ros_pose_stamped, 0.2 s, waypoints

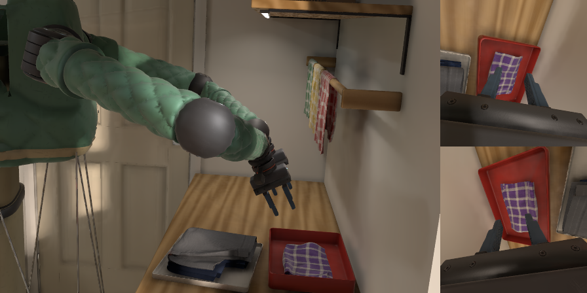R 724 -261 1004, 45 -12 -88, -85 24 -47, 42. L 775 -79 1003, 45 -13 -88, 85 -24 47, 42. Base. Camera 251 -1641 1529, 19 95 -23, 98 -18 5
right_pose: {position: {x: 0.7241, y: -0.2610, z: 1.0038}, orientation: {x: -0.587, y: 0.773, z: -0.192, w: 0.146}}
right_gripper: {position: 0.0422}
left_pose: {position: {x: 0.7754, y: -0.0785, z: 1.0030}, orientation: {x: 0.773, y: 0.587, z: 0.147, w: 0.193}}
left_gripper: {position: 0.0424}
base: {forward: 0.0000, left: 0.0000, turn_left: 0.000}

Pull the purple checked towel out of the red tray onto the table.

right_pose: {position: {x: 0.7254, y: -0.2621, z: 0.9963}, orientation: {x: -0.588, y: 0.774, z: -0.184, w: 0.141}}
left_pose: {position: {x: 0.7772, y: -0.0818, z: 0.9956}, orientation: {x: 0.774, y: 0.588, z: 0.142, w: 0.185}}
